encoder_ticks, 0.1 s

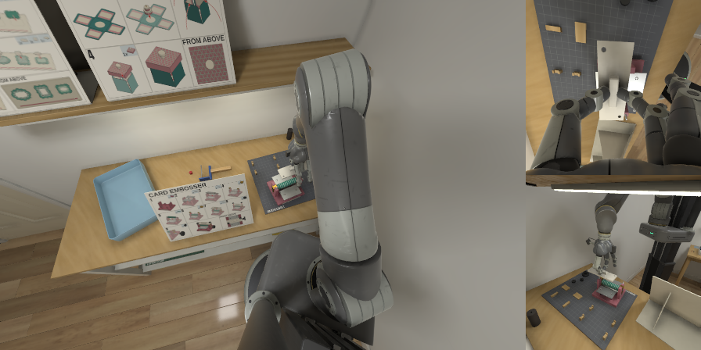R joints -40 41 -19 111 13 37 133, 521 200 189, 0 -1 -100, -73 -68 1, 9, tips 0 -17 175, 30 95 177, 0 15 177, -30 95 177. Torso joints 926. Base. Head 20 61. Camera 2 180 978, 46 17 -87, 35 -94 0
1594,2513,1826,3313,2199,2472,3557,9,0,-17,175,30,95,177,0,15,177,-30,95,177,926,0,0,2048,2278,2738

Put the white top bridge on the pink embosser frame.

1559,2497,1832,3365,2220,2434,3580,0,0,11,160,30,94,177,0,-28,150,-30,95,177,926,0,0,2048,2278,2738
